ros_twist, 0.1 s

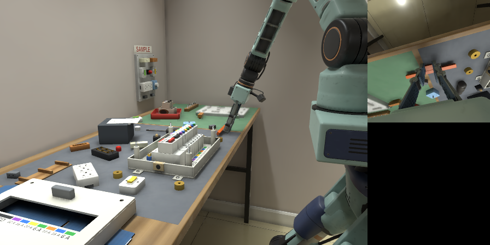R 387 -377 804, 34 0 -94, 1 100 0, 23. Base. Camera 157 722 1093, 35 -91 -23, -93 -36 -2

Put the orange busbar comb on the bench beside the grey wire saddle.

twist: {linear: {x: -0.007, y: -0.006, z: -0.003}, angular: {x: 0.00, y: 0.00, z: 0.00}}
gripper: {position: 0.038}
cmd_vel: {linear: {x: 0.000, y: 0.000}, angular: {z: 0.00}}
